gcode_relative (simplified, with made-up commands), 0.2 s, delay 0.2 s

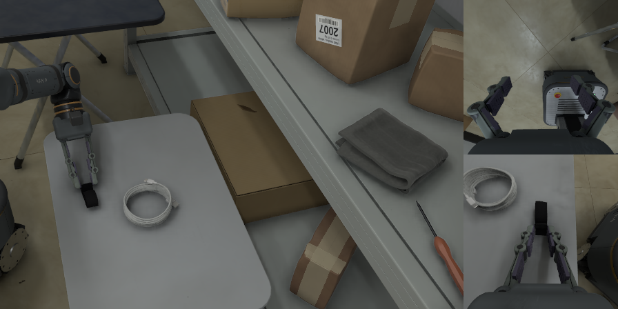R 269 -346 283, -54 -49 -69, -67 74 0, 24. L 422 217 499, 0 0 -100, 0 -100 0, 106. Camera -436 -813 1211, 70 14 -70, 31 -95 11

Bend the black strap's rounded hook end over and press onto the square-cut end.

T1 G91 G1 X2.4 Y2.4 Z-0.8 A-2.1 B2.1 C0.0 S23.0
